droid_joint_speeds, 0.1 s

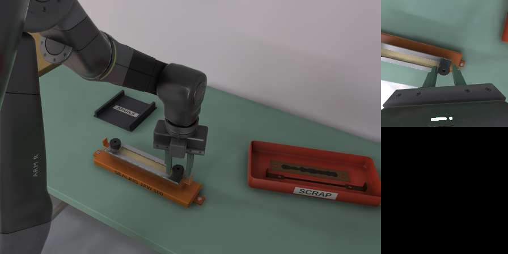R joints 58 28 99 0 54 159, 229 -387 79, 0 0 -100, -60 -80 0, 35. Torso joints 373. Camera -251 -117 666, 66 -40 -64, -48 -88 6

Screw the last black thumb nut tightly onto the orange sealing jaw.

[0.02, -0.04, 0.04, 0.02, -0.09, -2.11, 0.68, 0.000]
